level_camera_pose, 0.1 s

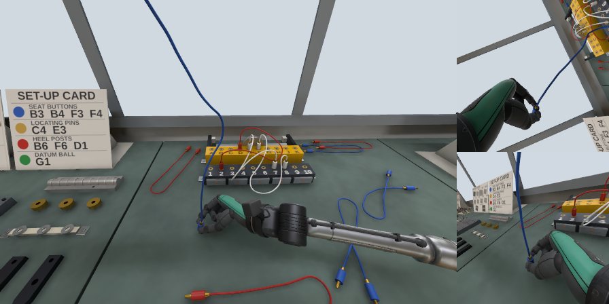R -63 392 233, -76 62 -19, -29 -6 95, 2, tips 15 35 124, 17 59 125, 6 44 65, -10 41 57, -22 41 52. L -126 -80 268, -63 34 69, -74 1 -68, 4, tips 16 -31 124, 16 -56 126, 7 -45 63, -10 -43 56, -22 -42 51. Base. Camera 430, 1 58 82, 100 -1 0
R484598308424562481471494595002t500500500i500500500m500500500r500500500l500500500 L468480317437534569426501432004t500500500i500500500m500500500r500500500l500500500 B500500500

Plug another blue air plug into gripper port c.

R484592309424562480470494595000t502517494i502484494m500500499r500500499l500500499 L468486318437544564429503429000t502484495i503516493
